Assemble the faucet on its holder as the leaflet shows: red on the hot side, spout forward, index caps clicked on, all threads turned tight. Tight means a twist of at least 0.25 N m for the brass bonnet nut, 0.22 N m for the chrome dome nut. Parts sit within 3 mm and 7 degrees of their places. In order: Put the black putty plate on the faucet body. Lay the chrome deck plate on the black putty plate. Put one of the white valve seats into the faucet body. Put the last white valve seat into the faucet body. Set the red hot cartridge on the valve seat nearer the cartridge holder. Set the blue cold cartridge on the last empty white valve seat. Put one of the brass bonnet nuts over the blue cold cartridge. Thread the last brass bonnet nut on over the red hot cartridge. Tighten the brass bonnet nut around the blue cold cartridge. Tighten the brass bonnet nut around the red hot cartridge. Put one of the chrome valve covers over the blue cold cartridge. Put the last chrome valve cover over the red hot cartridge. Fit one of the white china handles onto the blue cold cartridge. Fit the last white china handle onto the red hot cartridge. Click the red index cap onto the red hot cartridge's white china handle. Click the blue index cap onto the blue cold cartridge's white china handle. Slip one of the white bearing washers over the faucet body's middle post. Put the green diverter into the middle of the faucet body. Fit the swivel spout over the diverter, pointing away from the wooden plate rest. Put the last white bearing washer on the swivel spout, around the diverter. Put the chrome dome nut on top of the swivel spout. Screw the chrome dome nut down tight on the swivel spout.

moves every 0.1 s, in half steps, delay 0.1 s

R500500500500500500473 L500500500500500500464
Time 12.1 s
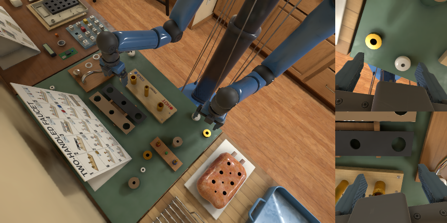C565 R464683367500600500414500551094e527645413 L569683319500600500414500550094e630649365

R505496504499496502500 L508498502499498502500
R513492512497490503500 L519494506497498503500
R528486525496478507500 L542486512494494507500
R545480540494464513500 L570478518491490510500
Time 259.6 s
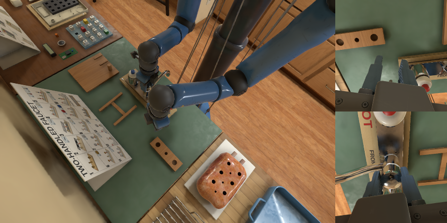C565 R501681359500600500440500420035e541642426 L512670307500600500457500590032e583630339

R500500500500510500500
R500500500500550500500
R500500500500590500500
R500500500500610500500
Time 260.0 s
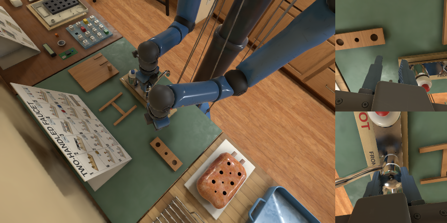C565 R501681359500600500421500438035e541642426 L512670307500600500457500590032e583630339

R500500500500614500500
R500500500500614500500
R500500500500614500500
R500500500500614500500
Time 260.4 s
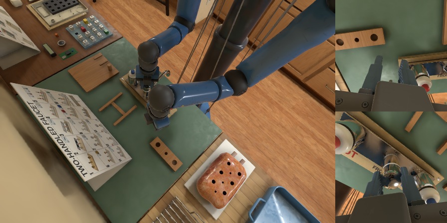C565 R501681359500600500402500519035e541642426 L512670307500600500457500590032e583630339

R500500500500614500500
R500500500500614500500
R500500500500614500500
R500500500500614500500
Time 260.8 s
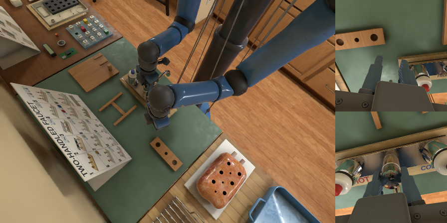C565 R501682359500600500451500587035e541642426 L512670307500600500457500590032e583630339

R500500500500616500500
R500500500500616500500
R502500499500608500500
R502500499500568500500
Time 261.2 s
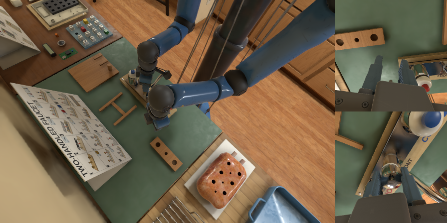C565 R501682359500600500533500594036e541642426 L512670307500600500457500590032e583630339

hold
R500500500500506500500
hold
hold
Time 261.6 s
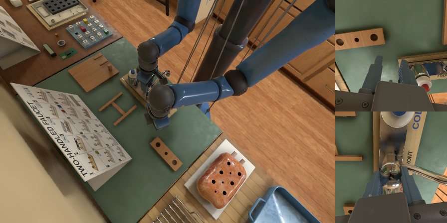C565 R501682359500600500551500586035e541642426 L512670307500600500457500590032e583630339

R500500500500510500500
R500500500500520500500
hold
hold
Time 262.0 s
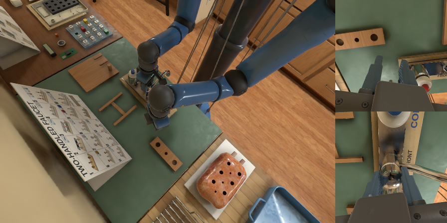C565 R501682359500600500558500582036e541642426 L512670307500600500457500590032e583630339

hold
R500500500500502500517
hold
hold
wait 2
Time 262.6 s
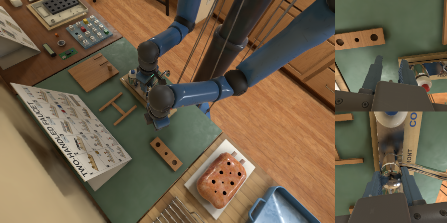C565 R501682359500600500558500581050e541642426 L512670307500600500457500590032e583630339

hold
hold
hold
R500486500499502502500
R500472500497502503500
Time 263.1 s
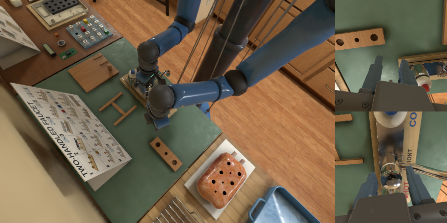C565 R501681359500600500559500581052e541642426 L512670307500600500457500590032e583630339

R497462497493500504500
R492456491491500504500
R479462479490502507500
R464472465487504509500
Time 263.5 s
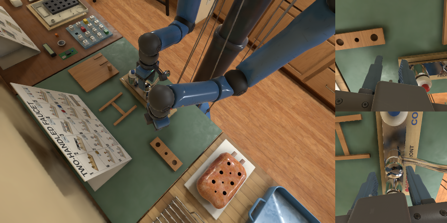C565 R499672357496600493559508580052e540643424 L512670308500600500457500590032e583630339

R445468447487506509500
R431460436490508507500
R431460435490506507500
R438466441487506509500
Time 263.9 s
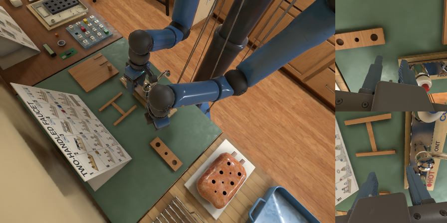C565 R485664344489598484562519576052e532643411 L512670307500600500457500590032e583630339

R456474458490504507500
R474484476494504505500
R489492488
hold
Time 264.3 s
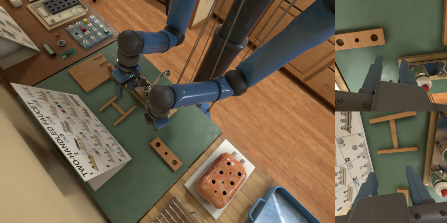C565 R478661337486597480564525573052e528643405 L512670307500600500457500590032e583630339

R500498500
hold
hold
hold
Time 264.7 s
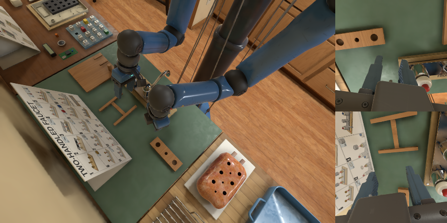C565 R478660337485597480564525573052e528643405 L512670307500600500457500590032e583630339

hold
hold
hold
hold
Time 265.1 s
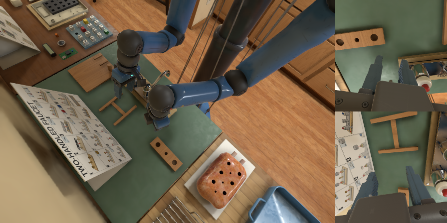C565 R478660337485597480564525573052e528643405 L512670307500600500457500590032e583630339

hold
hold
hold
hold
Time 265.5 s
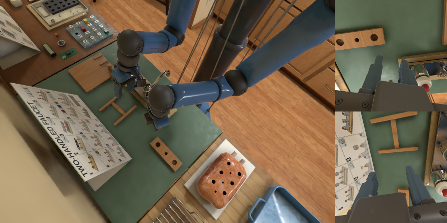C565 R478660337485597480564525573052e528643405 L512670307500600500457500590032e583630339

done
